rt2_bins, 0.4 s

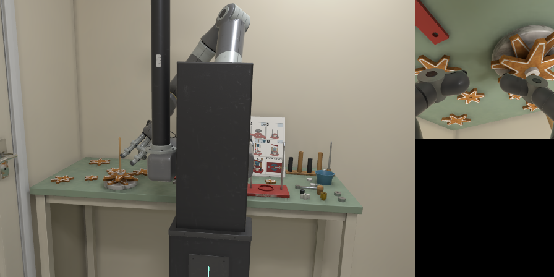R 402 328 111, 8 36 -93, -89 45 9, 31, tips 0 -28 158, 30 122 159, 0 26 160, -30 123 159. Base. Camera -1032 -82 491, 98 10 -19, 11 -99 2

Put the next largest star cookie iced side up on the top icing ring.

0 169 104 127 124 133 68 202 128 128 128 128 129 127 128 128 128 128 130 126 128 128 128
